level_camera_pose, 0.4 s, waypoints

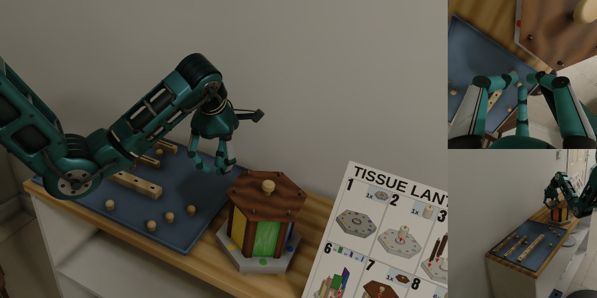R 20 501 649, 7 100 -7, -37 -4 -93, 17, tips 0 -18 150, 14 8 149, -14 8 149. Base. Camera 668, 4 57 82, 100 -8 0
R505625412507600493463496407017t500500500i500500500m500500500 B500500500

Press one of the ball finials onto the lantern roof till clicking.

R493649416501600499472500404029t500495502i506503503m494503503
